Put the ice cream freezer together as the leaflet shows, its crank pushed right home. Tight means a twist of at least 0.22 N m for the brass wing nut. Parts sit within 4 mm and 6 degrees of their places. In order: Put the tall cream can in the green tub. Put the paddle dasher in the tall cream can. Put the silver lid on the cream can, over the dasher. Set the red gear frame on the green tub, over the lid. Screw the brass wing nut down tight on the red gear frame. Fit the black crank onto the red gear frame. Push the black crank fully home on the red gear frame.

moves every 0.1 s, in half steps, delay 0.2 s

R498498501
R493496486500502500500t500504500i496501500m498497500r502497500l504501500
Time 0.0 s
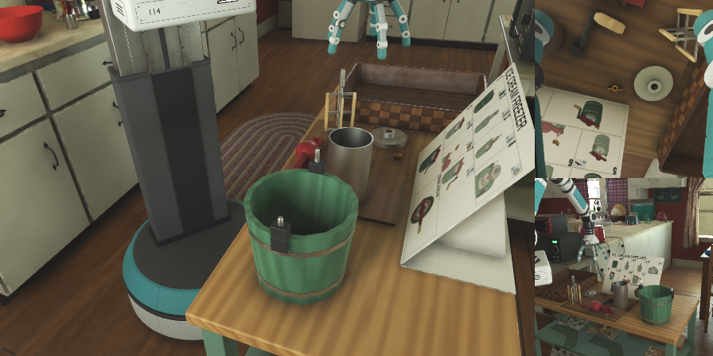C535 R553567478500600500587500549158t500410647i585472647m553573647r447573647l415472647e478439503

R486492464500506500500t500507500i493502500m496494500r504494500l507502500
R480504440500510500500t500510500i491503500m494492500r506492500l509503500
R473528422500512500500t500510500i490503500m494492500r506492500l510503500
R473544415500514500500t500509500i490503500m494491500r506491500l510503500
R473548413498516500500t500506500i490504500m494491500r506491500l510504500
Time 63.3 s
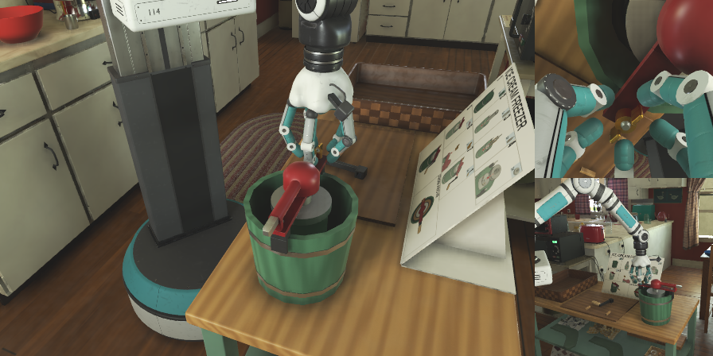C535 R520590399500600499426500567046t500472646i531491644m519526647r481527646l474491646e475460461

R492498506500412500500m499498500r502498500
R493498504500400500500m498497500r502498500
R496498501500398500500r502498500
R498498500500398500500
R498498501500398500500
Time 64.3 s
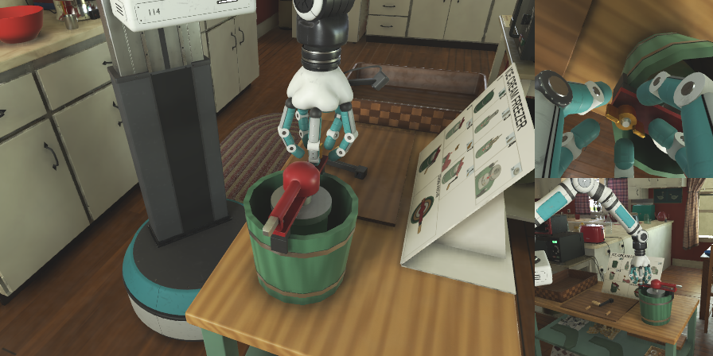C535 R520590400500600500432499426044t500470646i529491646m518524647r482524646l472491646e474459462

R498498501500398500500
R498498501500398500500
R496498501500398500500
R496498501500398500500
R498498500500398500500
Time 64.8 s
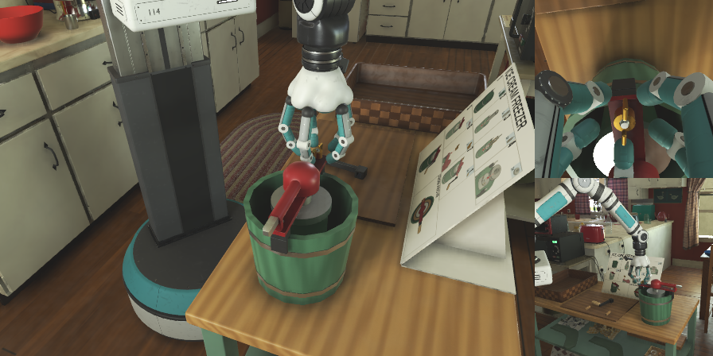C535 R520590400500600500523500403044t500470646i529491646m518524647r482524646l472491646e474459462

R498498500500400500500
R498498501500400500500
R498498501500398500500
R498496501500398502500
R498498501500398502500
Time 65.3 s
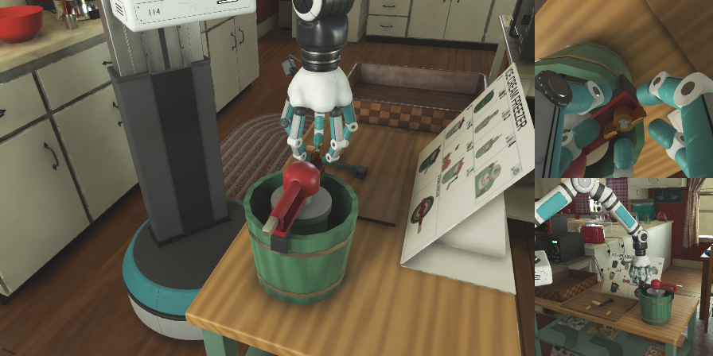C535 R520590400500600500593500464044t500470646i529491646m518524647r482524646l472491646e474459461

R498498501500398500500
R498498501500398500500
R496498499500398500500
R498498500500398500500
R498498501500400500500
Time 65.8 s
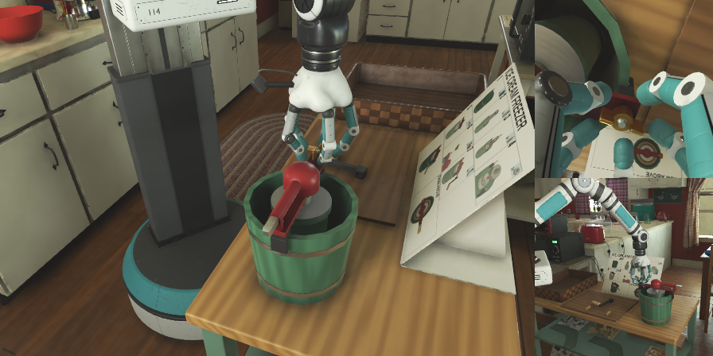C535 R520590400500600500582501557044t500470646i529491646m518524647r482524646l472491646e474459462

R498498501500400500500m500499500
R498498501500398500500t500504500i497501500m498497500r502497500l504501500
R498498501500398500500t500505500i496501500m497496500r503496500
R496498501500418500500m497496500l505501500
R496498501500458500500t500505500i496501500m497496500r503496500l505502500
